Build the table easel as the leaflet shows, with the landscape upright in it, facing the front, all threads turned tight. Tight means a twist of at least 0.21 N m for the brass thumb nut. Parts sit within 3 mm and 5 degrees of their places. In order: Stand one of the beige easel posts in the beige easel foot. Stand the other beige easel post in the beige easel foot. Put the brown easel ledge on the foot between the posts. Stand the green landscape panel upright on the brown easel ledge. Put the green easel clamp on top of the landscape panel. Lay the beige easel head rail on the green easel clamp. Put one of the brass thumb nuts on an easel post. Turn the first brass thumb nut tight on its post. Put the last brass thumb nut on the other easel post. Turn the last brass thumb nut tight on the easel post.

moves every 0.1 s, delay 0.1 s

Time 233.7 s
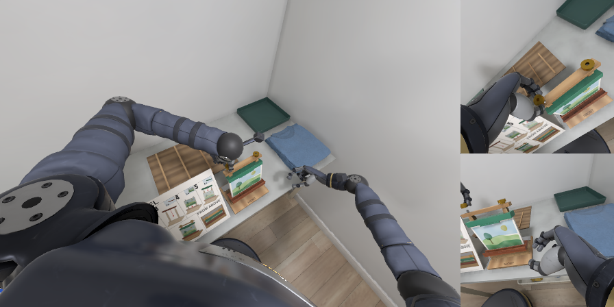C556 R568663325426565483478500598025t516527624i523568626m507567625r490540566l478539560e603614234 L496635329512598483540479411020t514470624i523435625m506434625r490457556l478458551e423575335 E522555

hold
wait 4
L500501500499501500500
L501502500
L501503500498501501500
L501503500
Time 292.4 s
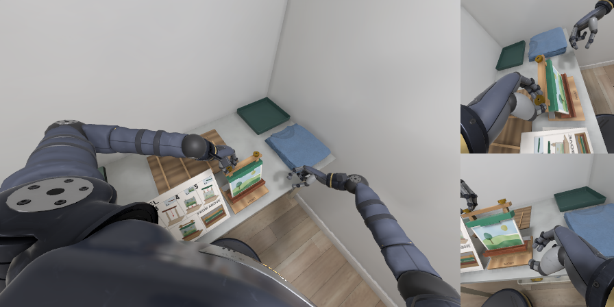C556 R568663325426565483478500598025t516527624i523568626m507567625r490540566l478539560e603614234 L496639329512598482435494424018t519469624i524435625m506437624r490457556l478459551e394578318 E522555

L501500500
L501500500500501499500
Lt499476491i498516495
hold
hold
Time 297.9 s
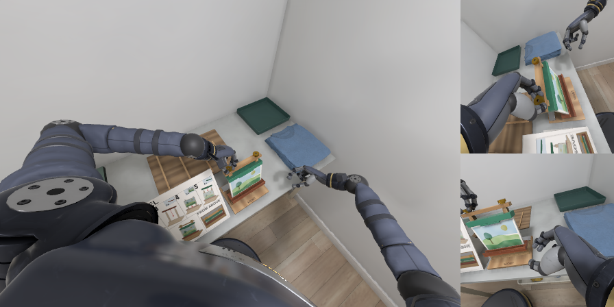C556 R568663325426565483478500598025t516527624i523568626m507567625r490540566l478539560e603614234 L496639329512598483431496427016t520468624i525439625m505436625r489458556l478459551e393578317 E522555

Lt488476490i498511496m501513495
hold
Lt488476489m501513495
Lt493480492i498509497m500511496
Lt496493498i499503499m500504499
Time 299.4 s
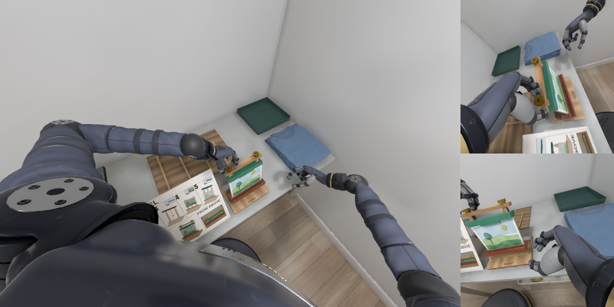C556 R568663325426565483478500598025t516527624i523568626m507567625r490540566l478539560e603614234 L496640329512598482431496428036t516479624i524427625m506427625r490459562l479461557e393578317 E522555

Lr500500502l500500502
Lr500500502
hold
Lr500500501
L500497500r500501501
L499493501t499504501i499496500m501496500e500492503
L498485502t499513501i499488500m501488500e497489502
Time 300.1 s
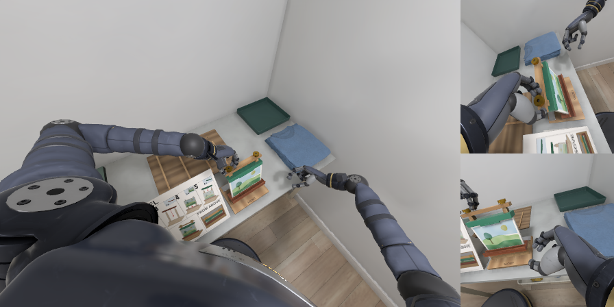C556 R568663325426565483478500598025t516527624i523568626m507567625r490540566l478539560e603614234 L496639329512598482431496428036t516479624i524427625m506427625r490460566l478461559e393578317 E522555

L498476503t499516500i500484500m500484500
L498466502
L499460501
L500458501
L501461500
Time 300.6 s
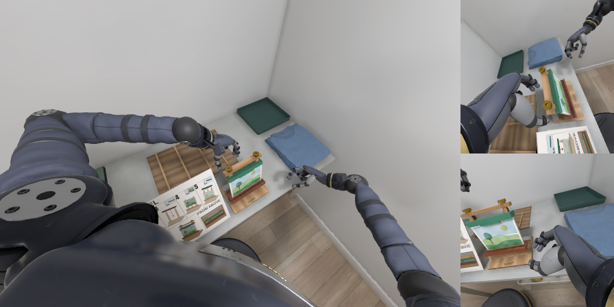C556 R568663325426565483478500598025t516527624i523568626m507567625r490540566l478539560e603614234 L495623330512598483431496428069t514495624i524411625m506411625r490460566l478461559e391571318 E522555

L501470499
L500481499
L500491500
hold
hold
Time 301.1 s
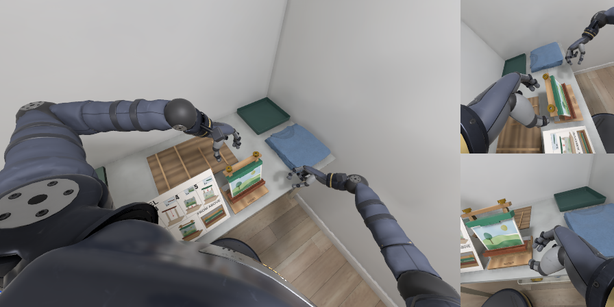C556 R568663325426565483478500598025t516527624i523568626m507567625r490540566l478539560e603614234 L495611330512598483431496428070t514495624i524411625m506411625r490460566l478461559e391566319 E522555

hold
hold
hold
hold
hold
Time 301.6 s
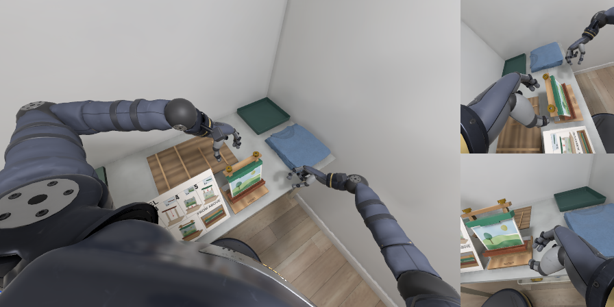C556 R568663325426565483478500598025t516527624i523568626m507567625r490540566l478539560e603614234 L495611330512598482431496428070t514495624i524411625m506411625r490460566l478461559e391566319 E522555

hold
hold
hold
hold
hold
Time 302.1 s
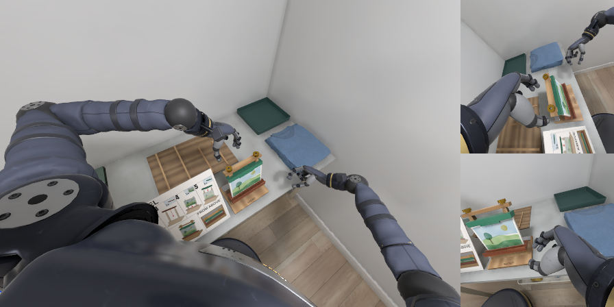C556 R568663325426565483478500598025t516527624i523568626m507567625r490540566l478539560e603614234 L495611330512598482431496428070t514495624i524411625m506411625r490460566l478461559e391566319 E522555

done
